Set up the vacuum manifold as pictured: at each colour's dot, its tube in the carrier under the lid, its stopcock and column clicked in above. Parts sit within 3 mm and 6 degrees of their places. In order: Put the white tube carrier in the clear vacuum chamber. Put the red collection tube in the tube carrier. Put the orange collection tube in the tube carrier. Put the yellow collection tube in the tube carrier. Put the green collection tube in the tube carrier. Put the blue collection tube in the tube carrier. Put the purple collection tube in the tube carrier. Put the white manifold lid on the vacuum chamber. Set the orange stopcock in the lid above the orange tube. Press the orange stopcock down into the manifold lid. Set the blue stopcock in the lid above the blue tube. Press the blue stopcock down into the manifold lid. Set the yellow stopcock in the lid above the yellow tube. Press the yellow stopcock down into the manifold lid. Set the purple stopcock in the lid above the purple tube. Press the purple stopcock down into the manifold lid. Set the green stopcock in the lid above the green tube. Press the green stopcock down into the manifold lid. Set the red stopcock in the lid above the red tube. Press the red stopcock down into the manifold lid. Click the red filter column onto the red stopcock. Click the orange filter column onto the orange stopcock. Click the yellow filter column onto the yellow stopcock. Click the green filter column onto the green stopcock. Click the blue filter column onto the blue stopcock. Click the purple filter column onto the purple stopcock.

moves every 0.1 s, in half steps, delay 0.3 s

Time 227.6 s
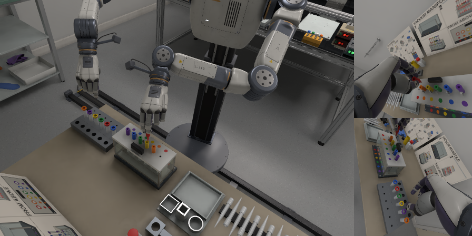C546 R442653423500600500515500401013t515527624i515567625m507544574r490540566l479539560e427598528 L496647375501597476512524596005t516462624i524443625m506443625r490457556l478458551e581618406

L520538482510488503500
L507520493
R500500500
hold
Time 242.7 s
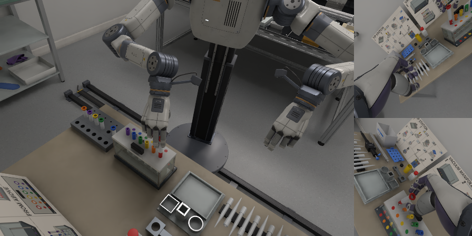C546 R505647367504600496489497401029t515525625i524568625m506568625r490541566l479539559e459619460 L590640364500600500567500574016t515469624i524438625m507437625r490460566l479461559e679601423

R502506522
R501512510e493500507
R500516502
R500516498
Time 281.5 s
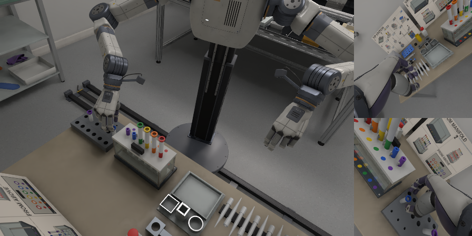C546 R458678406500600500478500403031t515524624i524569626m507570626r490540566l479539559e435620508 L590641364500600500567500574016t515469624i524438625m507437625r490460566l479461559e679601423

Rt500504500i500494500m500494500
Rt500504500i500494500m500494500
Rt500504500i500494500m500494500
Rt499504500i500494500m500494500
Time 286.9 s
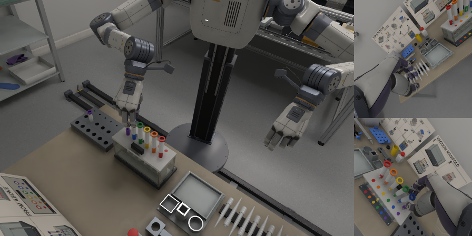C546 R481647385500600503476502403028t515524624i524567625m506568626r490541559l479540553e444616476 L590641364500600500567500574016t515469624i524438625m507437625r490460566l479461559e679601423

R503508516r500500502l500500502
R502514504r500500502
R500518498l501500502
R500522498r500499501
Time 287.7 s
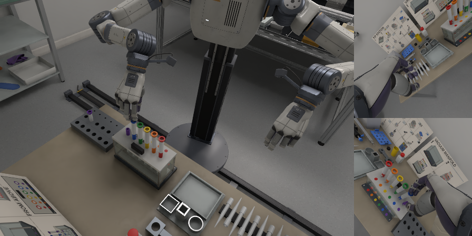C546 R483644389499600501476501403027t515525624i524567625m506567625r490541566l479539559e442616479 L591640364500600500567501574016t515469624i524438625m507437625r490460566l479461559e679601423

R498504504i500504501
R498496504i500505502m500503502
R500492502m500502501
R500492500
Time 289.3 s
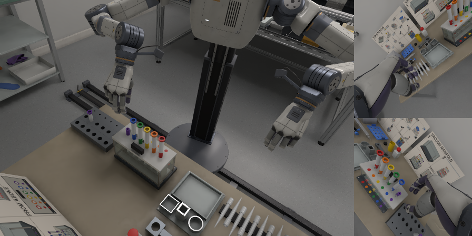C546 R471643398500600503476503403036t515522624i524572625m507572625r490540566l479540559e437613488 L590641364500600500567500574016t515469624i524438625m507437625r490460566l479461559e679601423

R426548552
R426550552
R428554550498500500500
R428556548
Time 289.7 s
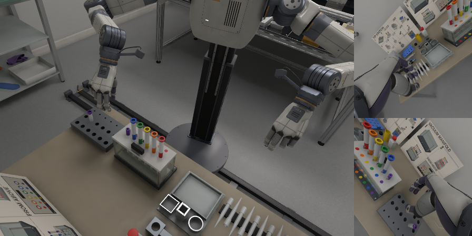C546 R456652408500600502477502403036t515521624i524572625m507572625r490540566l479540559e431611507 L590641364499600500567501574016t515469624i524438625m507437625r490460566l479461559e679601423

R430560546e493472556
R434562545
R443562539
R460556529
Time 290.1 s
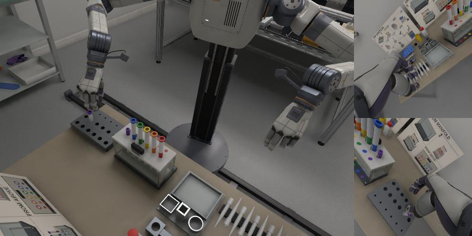C546 R441663418500600501477501403036t515521624i524572625m507572625r490540566l479540559e429607521 L590641364500600500567501574016t515469624i524438625m507437625r490460566l479461559e679601423

R479538514498500500500
R492518505
hold
hold
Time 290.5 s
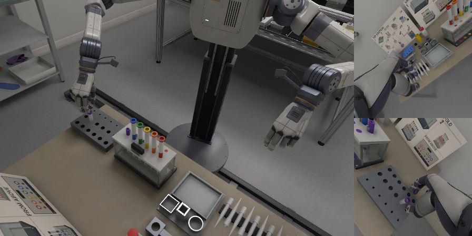C546 R431675426500600501477501403036t515521624i524572625m507572625r490540566l479540559e429604528 L590641364500600500567500574016t515469624i524438625m507437625r490460566l479461559e679601423

R502500500
R502504500t500505500i500495500m500495500
R500522498500498500500
R498538498t500505500i500495500m500495500
R498544498t500504500i500494500m500495500
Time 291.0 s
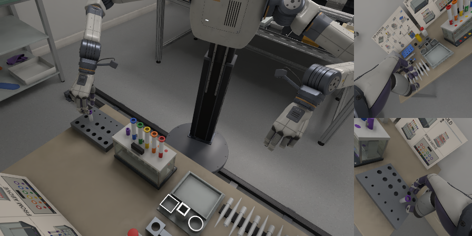C546 R430676426500600500477500403036t515522624i524572625m507572625r490540566l479540559e429604529 L590641364500600500567500574016t515469624i524438625m507437625r490460566l479461559e679601423

R498538500t500504500i500495500m500495500
R500524500t500504500i500494500m500495500
Rt500504500i500494500m500495500
Rt500504500i500494500m500495500
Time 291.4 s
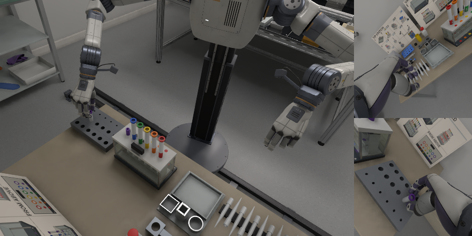C546 R430683426500600500478500403023t515528624i524565626m507565625r490540566l479540559e430607528 L590641364500600500567500574016t515469624i524438625m507437625r490460566l479461559e679601423

Rt500504500i500494500m500495500
Rt500504500i500494500m500495500
Rt500499500i500493500m500499500
Rt500505499i499497499m499498499
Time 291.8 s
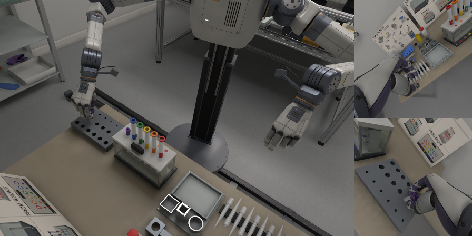C546 R430685426500600500478500402011t515532624i524558626m507559625r490540566l479540559e430608527 L590641364500600500567500574016t515469624i524438625m507437625r490460566l479461559e679601423

Rt501511496i498496497m499496497r500500497l500500498
Rt501513496
Rr500500497l501500497
Rt501511497i499494497m500494498r500500497
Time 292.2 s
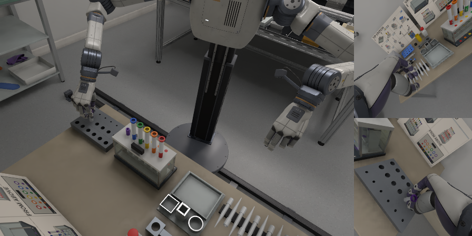C546 R430685426500600500478500402009t515532625i524554627m506557625r490540566l479540559e430608527 L590641364500600500567500574016t515469624i524438625m507437625r490460566l479461559e679601423

Ri499493498m500493498l501500498
Rr500500497l500500498
hold
Rt501512497r500500497l500500498
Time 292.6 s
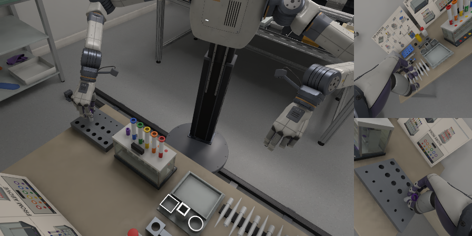C546 R430685426500600500478500403007t515535624i524555625m506558625r491540562l479540556e430608527 L590641364500600500567500574016t515469624i524438625m507437625r490460566l479461559e679601423

R500490500l500501498
R500470500i498493498r499501498l500501498
R509446493t501513496m500492497
R524426482r500501499l500501499
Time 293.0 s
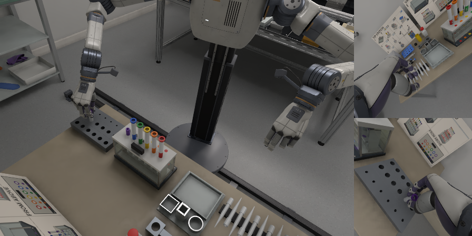C546 R430685426500600500478500403007t515534624i524554626m506557625r491540559l479540554e430608527 L590641364500600500567500574016t515469624i524438625m507437625r490460566l479461559e679601423

R541422469r500501499l500501499
R556424456
R569434447t501514496r500501499
R571438444r500501499
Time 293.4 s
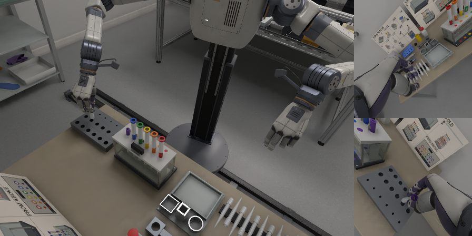C546 R433673423500600500478500403007t515534624i524554626m507557626r490541557l479541552e429605527 L590640364500600500567500574016t515469624i524438625m507437625r490460566l479461559e679601423

R573442442500502500500i498492497r500502499e508522430
R575446442m499491496e510518423
R577450442t502515495
R577452440
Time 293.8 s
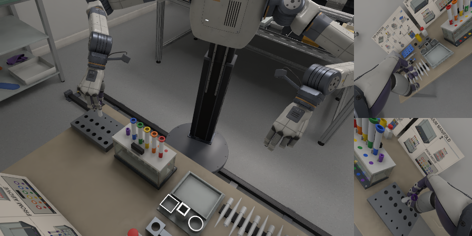C546 R446660413500600500478500403007t515534625i524554626m507557626r490542556l478542551e429608519 L590641364500600500567500574016t515469624i524438625m507437625r490460566l479461559e679601423

R579456438
R581462436
R573478444
R558496455
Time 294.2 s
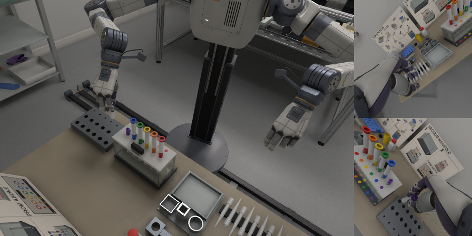C546 R461650401500600500477500403006t515535625i524554626m506557626r490543556l478542551e432612503 L590641364500600500567500574016t515469624i524438625m507437625r490460566l479461559e679601423

R536508473
R515506487
hold
hold
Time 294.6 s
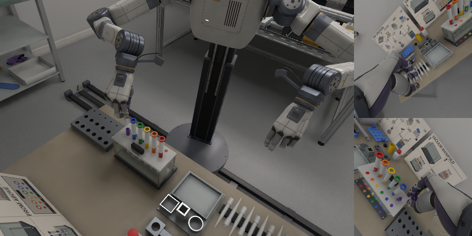C546 R475646390500600500477500403006t515535624i524554626m506557626r490543556l478542551e439615486 L591641364500600500567500574016t515469624i524438625m507437625r490460566l479461559e679601423

hold
R500502500500502502500
R500502498502502504500
R502504496505502508500
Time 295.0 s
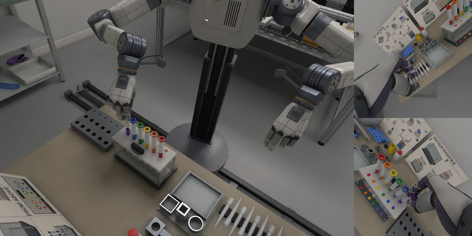C546 R476647389500600500477500403006t515535624i524554626m506557626r490543556l478542551e440616484 L590640364500600500567500574016t515469624i524438625m507437625r490460566l479461559e679601423

R500506496
R500510498
R500510500
R500510500
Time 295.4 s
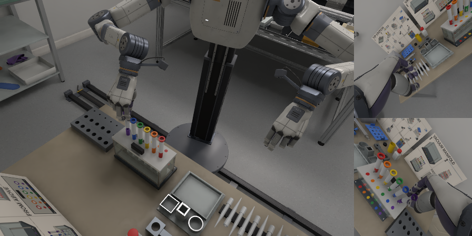C546 R476647389496600502476501403006t515535624i524554626m506557626r490543556l478542551e441616482 L590641364500600500567500574016t515469624i524438625m507437625r490460566l479461559e679601423

R500510500
R502510500
hold
hold
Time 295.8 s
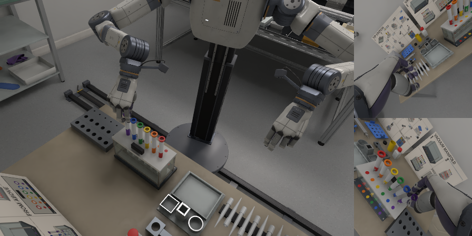C546 R475649389496600502475501403006t515535624i524554626m506557626r490543556l478542551e441617482 L590641364500600500567500574016t515469624i524438625m507437625r490460566l479461559e679601423

R500500500t500515495
hold
hold
R500502500t501507498i499496499m500495498
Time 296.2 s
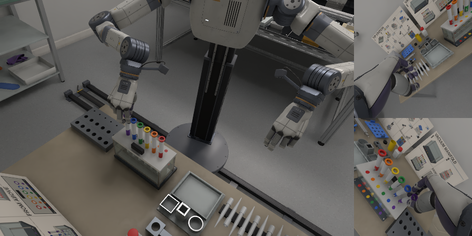C546 R476650389496600502475501403006t515535624i523554626m506557626r490543556l478542551e441617482 L590641364500600500567500574016t515469624i524438625m507437625r490460566l479461559e679601423

Rt501500500i500501500m500499500
R500500502t500498500i500502500m500502500
R498496504t500496500i500504500m500504500
R498490502t500491500i500514500m500511500r500499502l500499501
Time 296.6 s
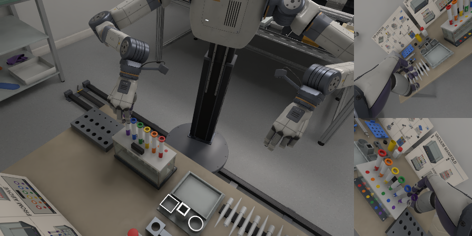C546 R476650389496600502476501403007t515534625i523555626m506557626r490543556l478542551e441617482 L590641364500600500567500574016t515469624i524438625m507437625r490460566l479461559e679601423

R498480500t500490499i500518499m500512499r500497503l500498504
R500468500t500495500i500510499m500507499r500498506l500499503
R502462504t500499500i500502500r500499504l501499505
R505472516i500497500m500499500e490482503
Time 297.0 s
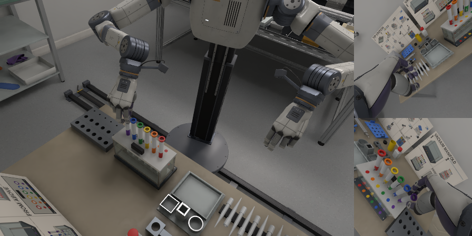C546 R475649389496600502476501403022t515527625i524563626m506565626r490542557l478541552e441617482 L590641364500600500567500574016t515469624i524438625m507437625r490460566l479461559e679601423

R506486527t500501500r500500502l501499504
R504500526t500501500l500500502
R503508516r500500502l500500502
R500516504r500500502
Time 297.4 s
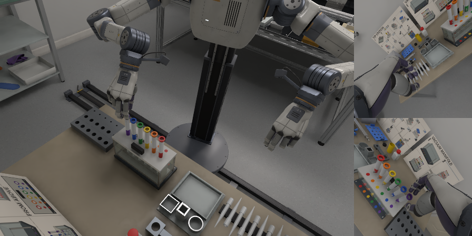C546 R476643391496600502476501403030t515524625i524569626m506569625r490541562l479539557e440614482 L590641364500600500567500574016t515469624i524438625m507437625r490460566l479461559e679601423

R500518498
R500522498r500500502
R498526500
Ri500503501
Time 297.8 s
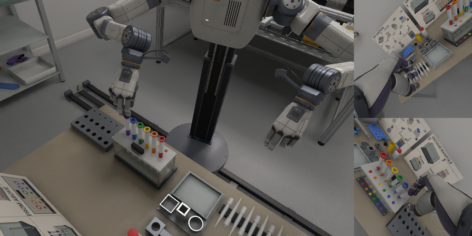C546 R476644394496600501476500403028t515525625i523567625m506569625r490541564l479539559e439614484 L590640364500600500567501574016t515469624i524438625m507437625r490460566l479461559e679601423

Rm501501501
R496514502506500500500i501505502m501502501
R498504504
R498496504i501505502m500502501
